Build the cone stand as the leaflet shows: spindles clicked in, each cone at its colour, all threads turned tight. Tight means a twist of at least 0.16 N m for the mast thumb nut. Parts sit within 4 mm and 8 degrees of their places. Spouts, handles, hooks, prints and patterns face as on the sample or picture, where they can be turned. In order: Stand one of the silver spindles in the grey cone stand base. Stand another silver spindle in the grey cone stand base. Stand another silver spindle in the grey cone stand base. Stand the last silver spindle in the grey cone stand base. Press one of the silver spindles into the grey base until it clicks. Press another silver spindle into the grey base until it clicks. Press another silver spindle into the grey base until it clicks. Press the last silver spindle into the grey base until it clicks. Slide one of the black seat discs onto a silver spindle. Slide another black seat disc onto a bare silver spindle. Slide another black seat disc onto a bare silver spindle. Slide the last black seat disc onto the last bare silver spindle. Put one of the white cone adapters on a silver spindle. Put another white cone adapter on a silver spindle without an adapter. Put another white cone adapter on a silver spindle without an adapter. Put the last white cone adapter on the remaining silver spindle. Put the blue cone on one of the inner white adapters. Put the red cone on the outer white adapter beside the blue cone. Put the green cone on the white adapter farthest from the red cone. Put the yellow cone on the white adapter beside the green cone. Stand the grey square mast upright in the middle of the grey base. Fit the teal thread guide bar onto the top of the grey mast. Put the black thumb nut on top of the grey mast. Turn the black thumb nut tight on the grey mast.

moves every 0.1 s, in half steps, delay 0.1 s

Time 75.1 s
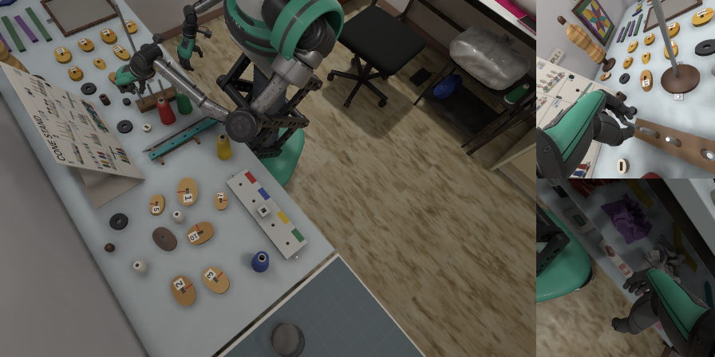C566 R430768517520594528444534425060t515509624i521584625m504585625r488585622l472586609e502676548 L399713423500600500597500477006t515464625i524443626m506443626r490460566l479461560e493683374

Lt500495500i500506500m500506500
Lt500498499i500502499m500501499
Lt500495498i499502499m500502498r500500498l500499498
Lr500500497l501500497
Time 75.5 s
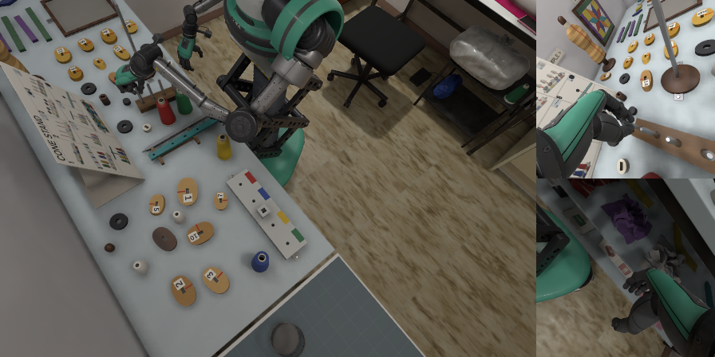C566 R430768517520594528444534425060t515509624i521584625m504585625r488585622l472586609e502676548 L399713423500600500597500477002t516462625i524447625m506444626r490460566l479461559e493683374

L500494500t499493498i499503499m500505498l501500497
L500482500r500500497l501500498
L500472500r500500497l500499498
L500468500
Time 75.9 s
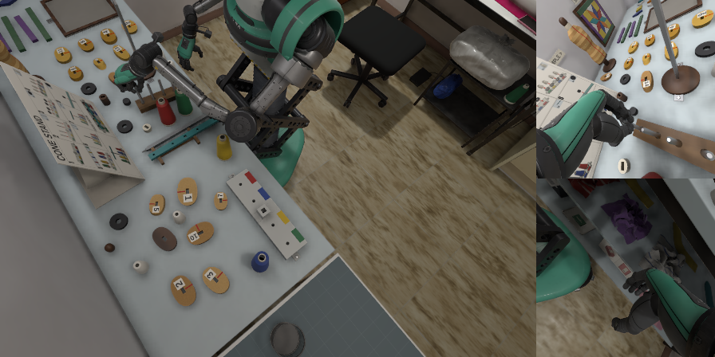C566 R430768516520594528444534425060t515509624i521584625m504585625r488585622l472586609e502676548 L399710423500600500597500477000t516461624i523448625m506445626r490460562l479461556e492682374

L508468488500498498500
L518466471500494500500r500499499l500500499
L533470445500492500500e530492460
L546480424500492500500e550494448
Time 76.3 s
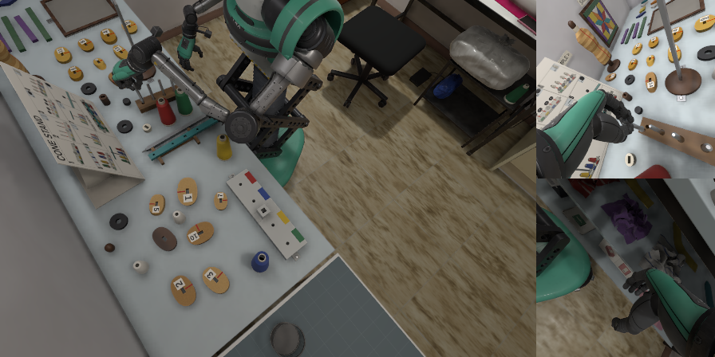C566 R430768517520594528444534425060t515509624i521584625m504585625r488585622l472586609e502676548 L402703418500600500598500480000t516461624i523448625m506445626r490459560l478460554e494680370

L555486407498494500500
L562494402498494500500t499493498m500506498r500499499
L563498399t499492498r500499498l500499499
L565500399500496500500
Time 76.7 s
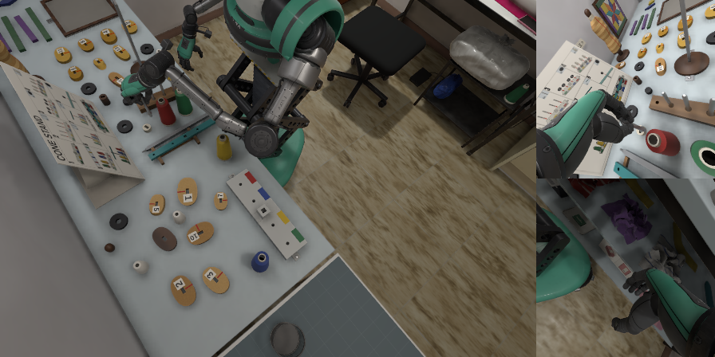C566 R430768516520594528444534425060t515509624i521584625m504585625r488585622l472586609e502676548 L414702399499600499599501484000t516461625i523448625m507445626r490458560l478460554e510680358

L565502401r500499498l500499498
L568502402498496500500
L568500404t499493498
L571500406498496500500t499494498i500501500m499505498l501500501
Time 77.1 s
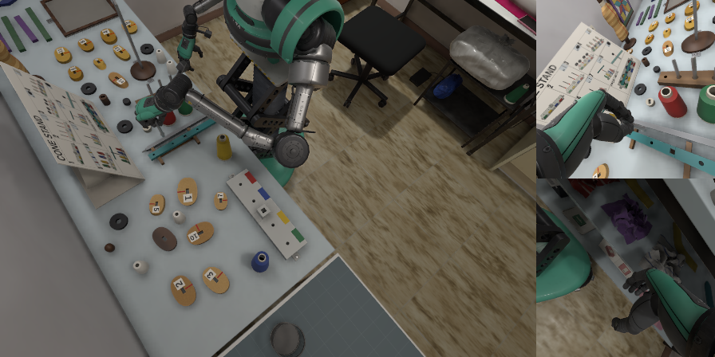C566 R430768516520594528444534425060t515509624i521584625m504585625r488585622l472586609e502676548 L428702379498600499599502487000t516461625i523448625m507445626r490458558l478459552e530677350

L573500407500496500500r500501501
L577498408500494500500
L580496410500492500500t499495498m500506497e605436484
L581494414500490500500
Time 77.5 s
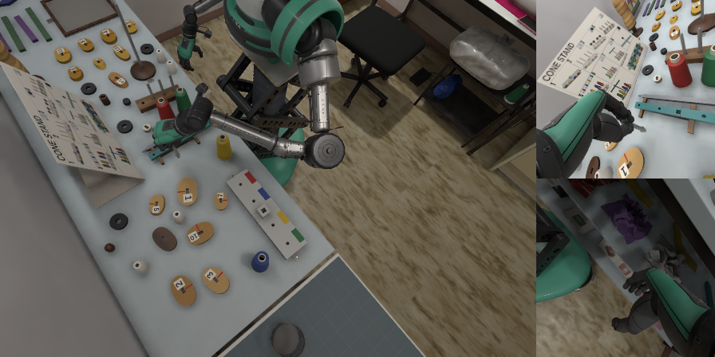C566 R430768516520594528444534425060t515509624i521584625m504585625r488585622l472586609e502676548 L444701361497600498600503491000t516461625i524448625m506445626r490458559l479459553e551667347

L584492417502488500500
L586492421502488498500
L591492424502486498500
L594492425502484498500
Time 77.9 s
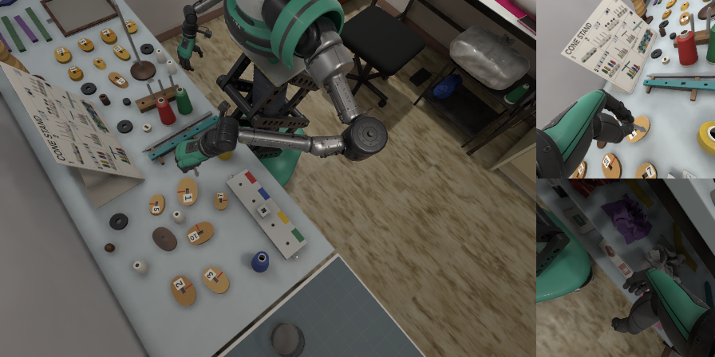C566 R430768516520594528444534425060t515509624i521584625m504585625r488585622l472586609e502676548 L461700345498600499600502499000t516462625i524448625m507445626r490459559l479459553e570647348

L595492429502484498500
L595492429502482498500e540362540
L596494429502480498500
L596494429502480500500
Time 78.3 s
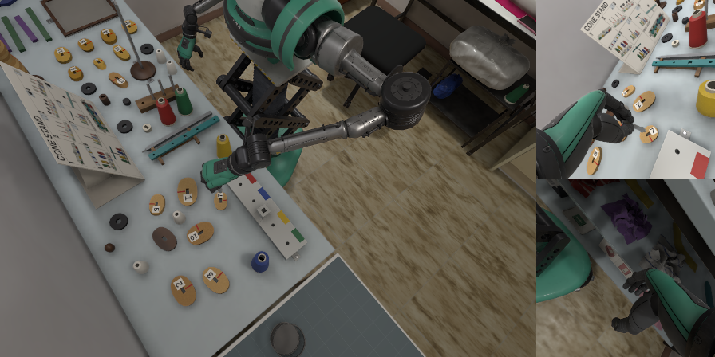C566 R430768517520594528444534425060t515509624i521584625m504585625r488585622l472586609e502676548 L481698331499600499599502512000t516462625i524448625m507445626r490459559l479459553e580619355

L597498431502480500500
L597500431502480498500
L597504431502482498500
L595508431502482498500
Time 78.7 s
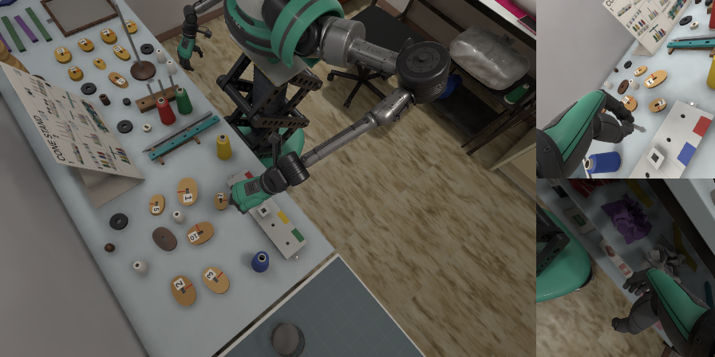C566 R430768517520594528444534425060t515509624i521584625m504585625r488585622l472586609e502676548 L501698317499600500597501525000t516462625i524448625m507445626r490459559l479459553e586612364

L593510431500484498500
L593514431500484498500
L586516435500486498500
L574520446502490498500
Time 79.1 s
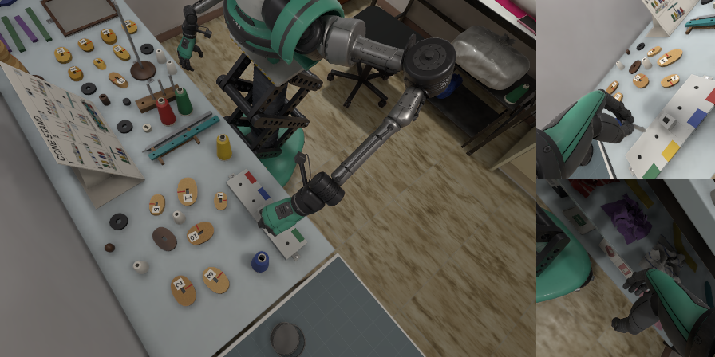C566 R430768516520594528444534425060t515509624i521584625m504585625r488585622l472586609e502676548 L520700303500600500593500536000t516462625i524448625m507445626r490459559l479459553e590615367

L554520459500492498500
L535520474
L519516485500498500500
L507510494
